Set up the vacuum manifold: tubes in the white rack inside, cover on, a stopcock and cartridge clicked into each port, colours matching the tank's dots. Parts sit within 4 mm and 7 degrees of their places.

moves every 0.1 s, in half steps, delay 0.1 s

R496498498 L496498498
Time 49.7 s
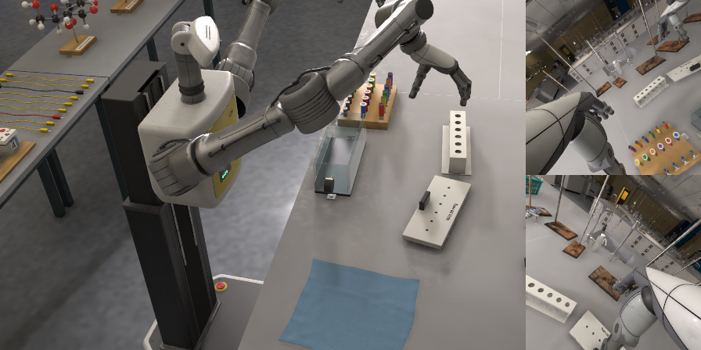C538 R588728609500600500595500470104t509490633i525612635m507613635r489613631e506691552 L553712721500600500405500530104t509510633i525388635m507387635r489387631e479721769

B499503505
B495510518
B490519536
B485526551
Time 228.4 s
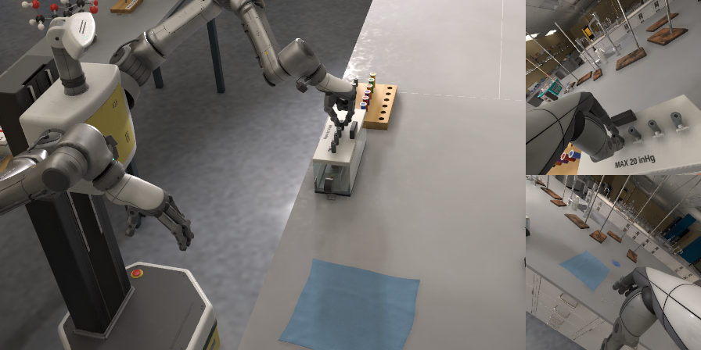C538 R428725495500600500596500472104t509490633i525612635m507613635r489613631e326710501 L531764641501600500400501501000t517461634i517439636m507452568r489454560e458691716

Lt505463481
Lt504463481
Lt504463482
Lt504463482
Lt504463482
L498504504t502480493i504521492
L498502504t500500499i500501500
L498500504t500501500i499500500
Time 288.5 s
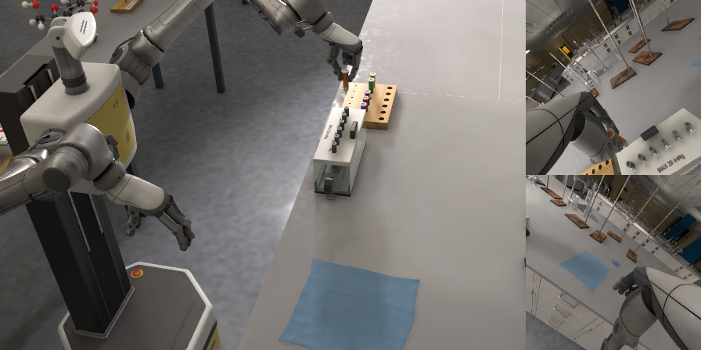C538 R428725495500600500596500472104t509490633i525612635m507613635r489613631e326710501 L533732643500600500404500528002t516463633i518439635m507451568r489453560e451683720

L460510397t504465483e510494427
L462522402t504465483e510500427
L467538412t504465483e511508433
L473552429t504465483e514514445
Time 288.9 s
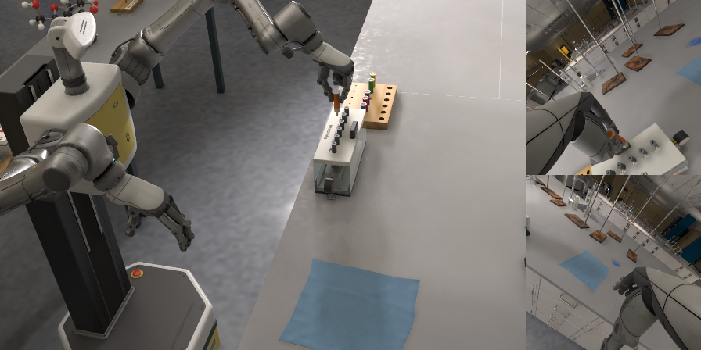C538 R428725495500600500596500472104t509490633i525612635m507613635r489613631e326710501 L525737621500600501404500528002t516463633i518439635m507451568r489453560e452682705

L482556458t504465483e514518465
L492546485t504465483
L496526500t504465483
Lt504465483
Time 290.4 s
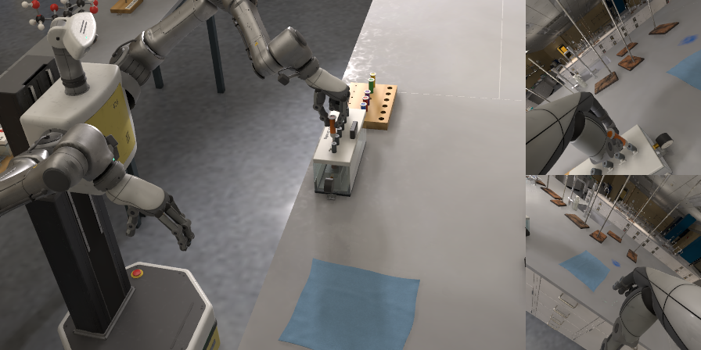C538 R428725495500600500596500472104t509490633i525612635m507613635r489613631e326710501 L523747615500600500404500528002t516463633i518439635m507451568r489453560e454684701

Lt504465483
Lt504465483
Lt504465483
L498502502t504465483
L500506502t504465483
L500510502t504465483
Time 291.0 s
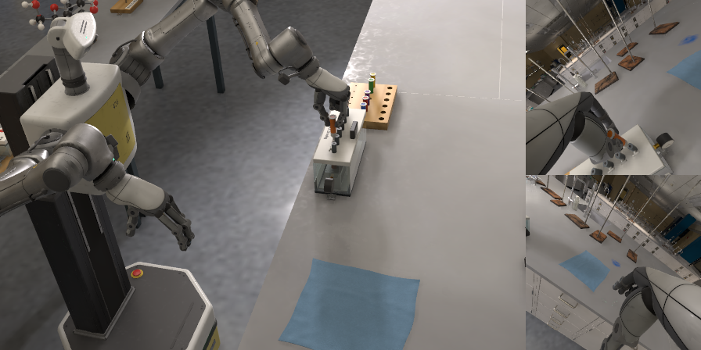C538 R428724495500600500596500472104t509490633i525612635m507613635r489613631e326710501 L523747615500600500404500528002t516463633i518439635m507451568r489453560e455685701

L500512502t504465483
L498512502t504465483
L498510504t504465483
L498508504t504465483
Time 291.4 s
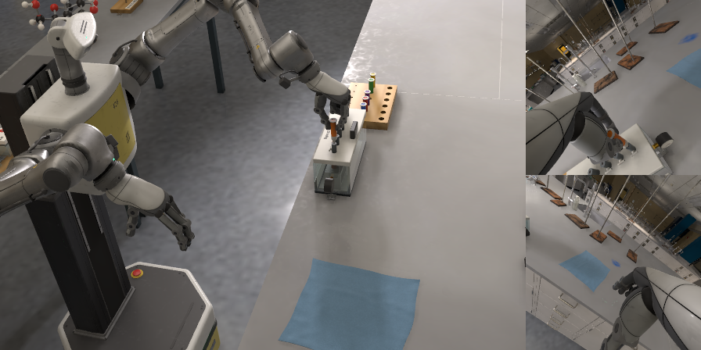C538 R429725495500600500596500472104t509490633i525612635m507613635r489613631e326710501 L524750615500600500404500528002t516463633i518439635m507451568r489453560e455686701

L500512504t504465483
L502514504t504465483
L502512504500500500500t504465483
Lt504465483
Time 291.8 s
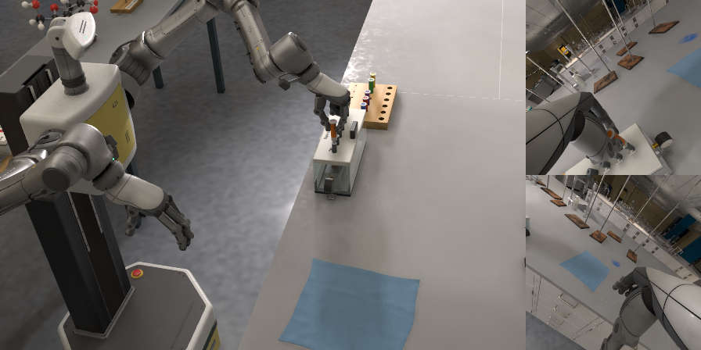C538 R428724496500600500596500472104t509490633i525612635m507613635r489613631e326710501 L524750615500600500404500528002t516463633i518439635m507451568r489453560e456686701

Lt504466483
Lt504466483
Lt504466483
Lt504466484
L500510504500488500500t504466484
L500512504500466500500t504466484e496494463
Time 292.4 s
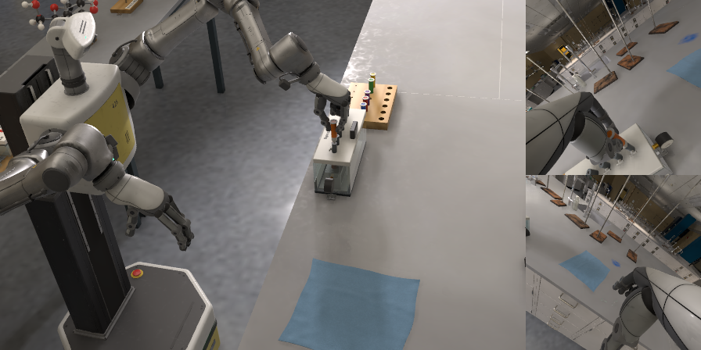C538 R428724496500600500596500472104t509490633i525612635m507613635r489613631e326710501 L524751615500600500404500527002t516463633i518439635m507451568r489453560e456686701

L498514504500486500500t504465484e500498480
L496512502502546500500t504465484e513520530
L499512506502556500500t504466484e518526540
L503510510500508502500t504466484e506510505
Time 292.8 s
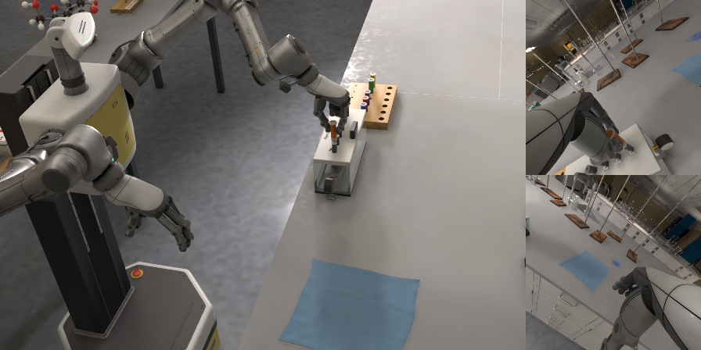C538 R428725495500600500596500472104t509490633i525612635m507613635r489613631e326710501 L523751615501600501407501536002t516463633i517439635m507451568r489453560e456687703

L501510506498476502500t504465484e498496478
L498510500500480500500t504465484e500500480
Lt504465484e503504490
Lt504465484
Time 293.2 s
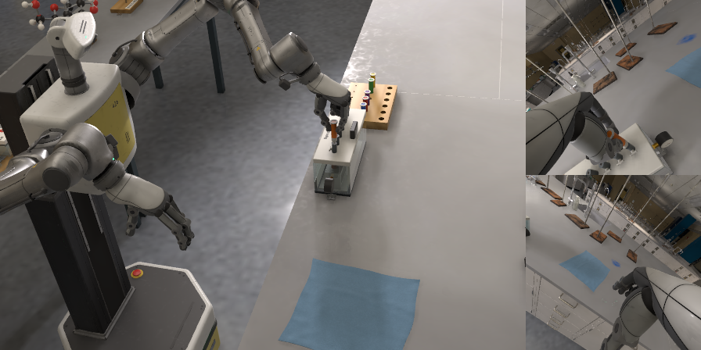C538 R428725495500600500596500472104t509490633i525612635m507613635r489613631e326710501 L524751615501600500404501528002t516463633i517439635m507451568r489453560e456686701

L499510506t504465484
Lt504465484
Lt504465484
L500512502t504465484
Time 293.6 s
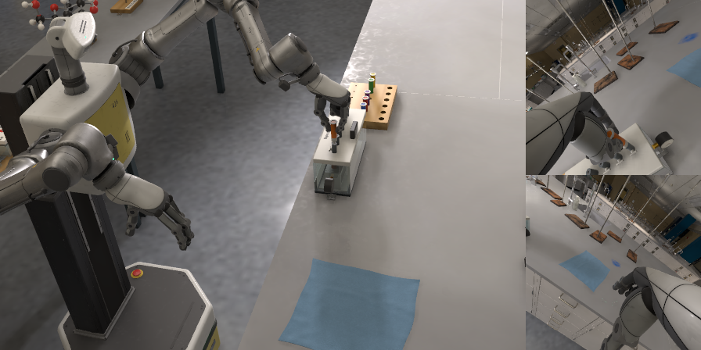C538 R428724496500600500596500472104t509490633i525612635m507613635r489613631e326710501 L524751615501600500404501528002t516463633i517439635m507451568r489453560e456686701

L500516504t504465484
L499520506t504465484
L499524506t504465484
L500526504t504465483i507535480
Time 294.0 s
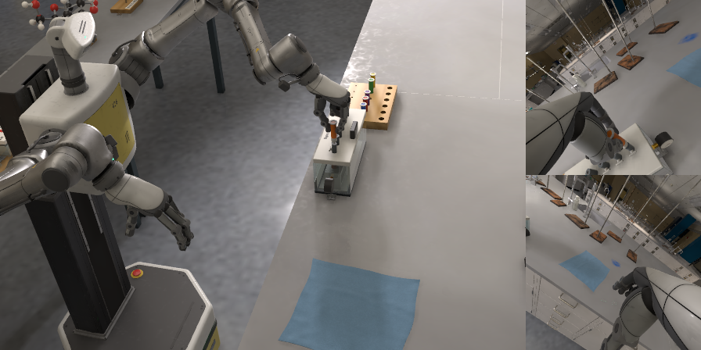C538 R428724496500600500596500472104t509490633i525612635m507613635r489613631e326710501 L524751615501600500404501528002t516463633i518439635m507451568r489453560e456686701

Lt504465483
L502520504t504465483
L501516506t504465483
L499512506t504465484
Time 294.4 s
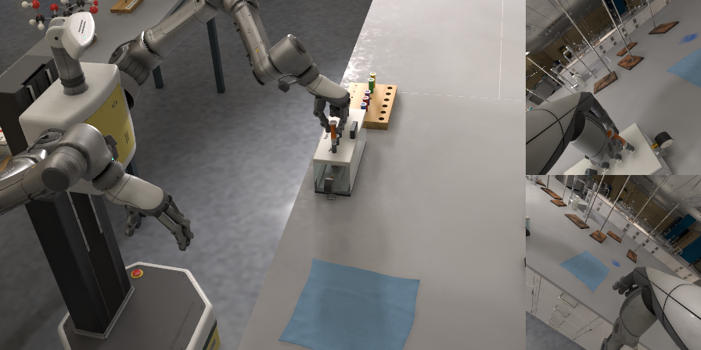C538 R428724495500600500596500472104t509490633i525612635m507613635r489613631e326710501 L524751615501600500404501528002t516463633i518439635m507451568r489453560e456686701

Lt504465484
Lt504465484
Lt504465483
Lt504465483
Lt504465483
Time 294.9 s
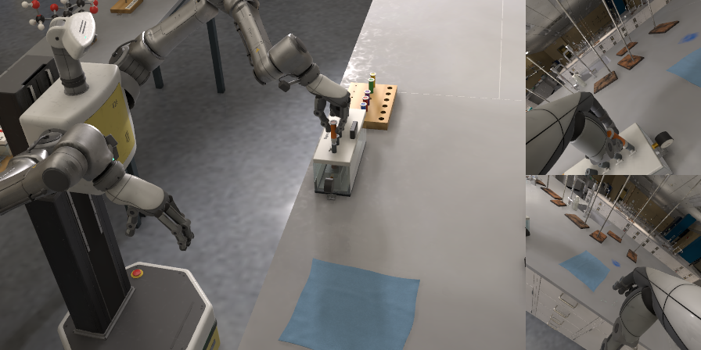C538 R428724496500600500596500472104t509490633i525612635m507613635r489613631e326710501 L524751615501600500404501528002t516463633i518439635m507451568r489453560e456686701

Lt504465483
L500514504500480502500t504465483
L500514504500442502500t504465483e492492441
L500516504502456500500t504465483
L498520500502520500500t504465483
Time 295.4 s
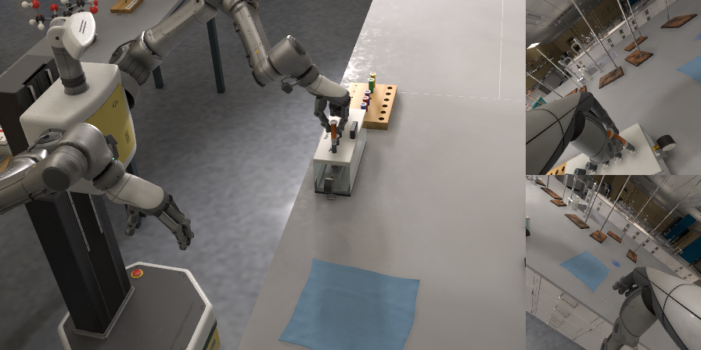C538 R428724496500600500596500472104t509490633i525612635m507613635r489613631e326710501 L524751615500600499400500505002t516463633i518439635m507451568r489453560e454684695

L498520504502574502500t504465483e520528558
L499516510500592502500t504465483e525538567
L499514508498554500500t504465484e516526536
L500514504498480500500t504465484e500498484
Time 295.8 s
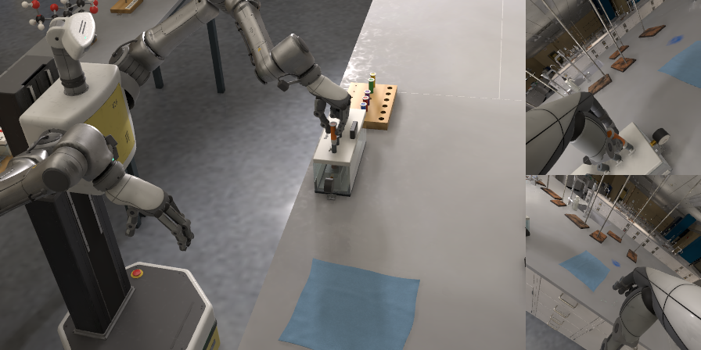C538 R428724496500600500596500472104t509490633i525612635m507613635r489613631e326710501 L524752615500600500413500549002t516463633i518439635m507451568r489453560e458689706

L498514502500432502500t504465484e490482445
L498514502502420502500t504465483e487484428
L500512504502460500500t504465483
L500510504502534500500t504465483
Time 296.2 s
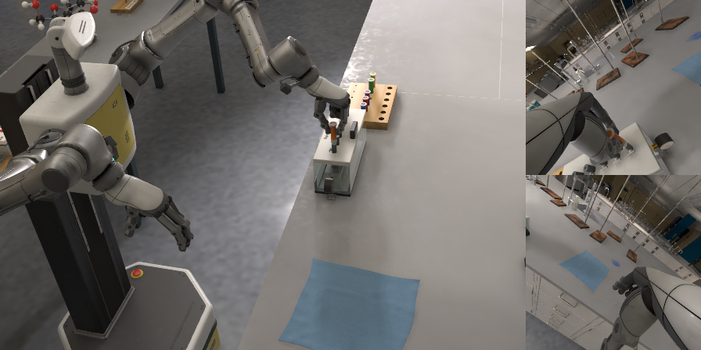C538 R428725495500600500596500472104t509490633i525612635m507613635r489613631e326710501 L524752614500600500401500511002t516463633i518439635m507451568r489453560e455685696

L499506508500556500500t504465483
L501506510500520500500t504465483
L498506504500490500500t504465483
Lt504465483e498496484
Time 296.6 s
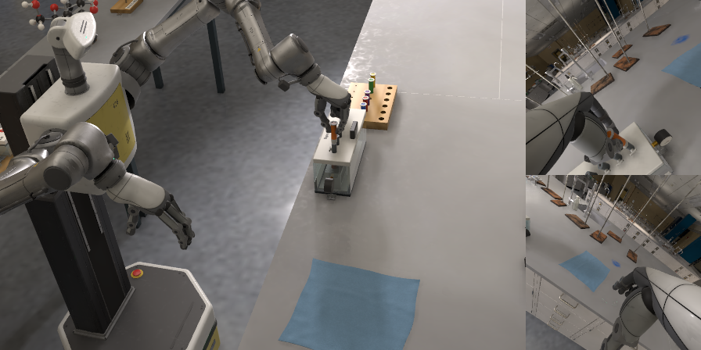C538 R429724496500600500596500472104t509490633i525612635m507613635r489613631e326710501 L524752615501600500405501532002t516463633i518439635m507451568r489453560e456687702

Lt504465483
Lt504465483
Lt504465483
Lt504465483
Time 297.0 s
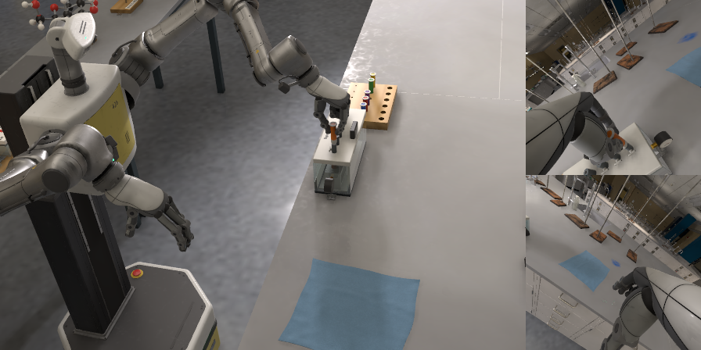C538 R428724495500600500596500472104t509490633i525612635m507613635r489613631e326710501 L524752615501600500404501528002t516463633i518439635m507451568r489453560e456686701

Lt504465483
L500504504t502481493i503519492
L500502504t500499500i500501500
L500500504t500501500i500499500
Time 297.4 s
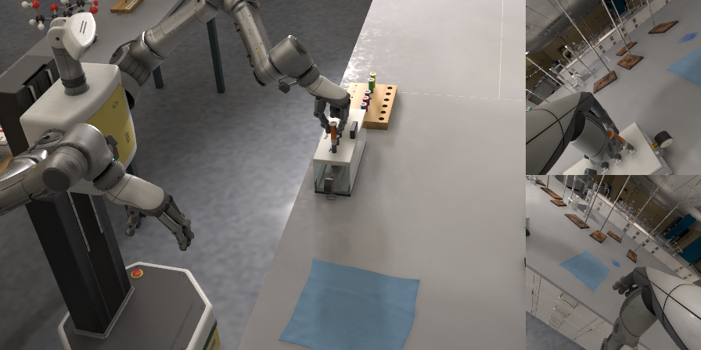C538 R428724495500600500596500472104t509490633i525612635m507613635r489613631e326710501 L524752615501600500404501528003t516464633i518439635m507451568r489453560e456686701

hold
Lt500500499i500500499
Li500499500
Lt499504500i499495500m500500501
Lt499508501i499489500m500499504r500502505
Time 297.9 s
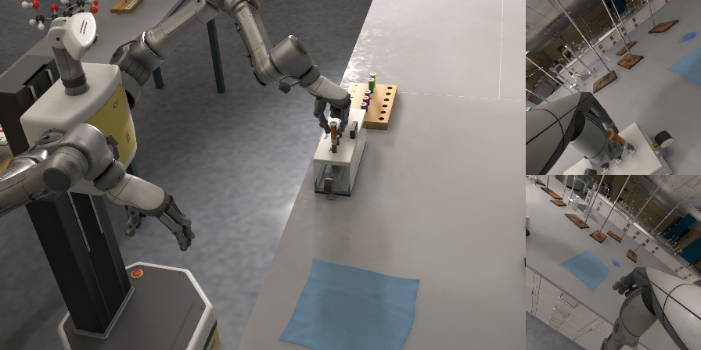C538 R428724495500600500596500472104t509490633i525612635m507613635r489613631e326710501 L524753615501600500404500528006t516466633i518437635m507451568r489453560e456686701

L498486504t499509501i499489500m500502507
L498466502t499504501i499494500m499502508r500501506
L499440506m499502506r500501506
L501416514m499499503r500501505
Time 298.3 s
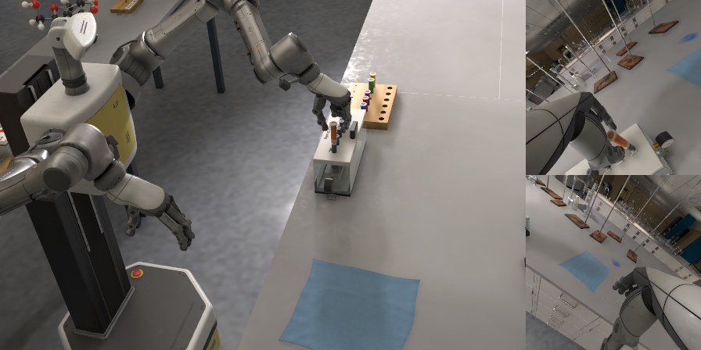C538 R429724496500600500596500472104t509490633i525612635m507613635r489613631e326710501 L524748615501600500404501528019t515474634i516426635m507453576r489455566e454684701

L508408535t500499500m500500502r500501504e483476510
L518416560m500500502e485480525
L527442583m500500502e493494544
L534470598m500500502e498506556
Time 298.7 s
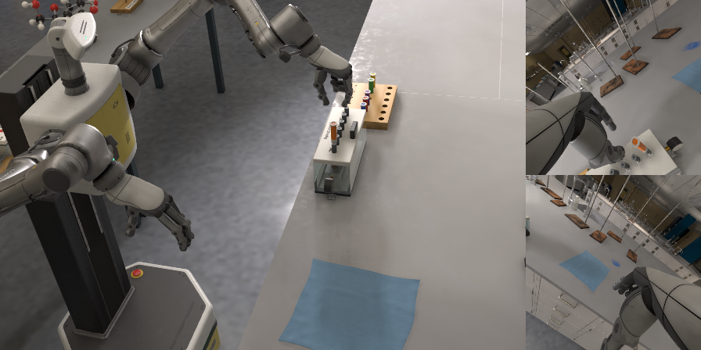C538 R428724495500600500596500472104t509490633i525612635m507613635r489613631e326710501 L527730624501600500404501528017t515473634i516426635m507453578r489456571e451680708

L537494606e502514561
L537512608e504520563
L535526606e504524561
L534536602e506530559
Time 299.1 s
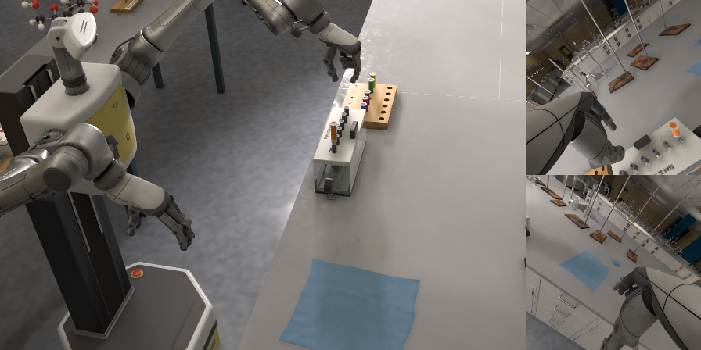C538 R429724496500600500596500472104t509490633i525612635m507613635r489613631e326710501 L535730646500600500404501528017t515473634i516426635m507453580r489456571e450683723

L534546600e506534555
L532554594e505534549
L531564590e505536545
L529570585
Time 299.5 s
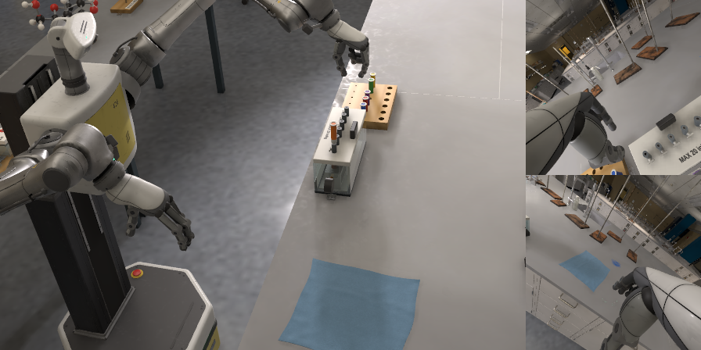C538 R428724496500600500596500472104t509490633i525612635m507613635r489613631e326710501 L542741666500600500404500528017t515473634i516426635m507453580r489456571e451690735

L526576579
L525584573
L520592562e512540523
L517600552e512540517
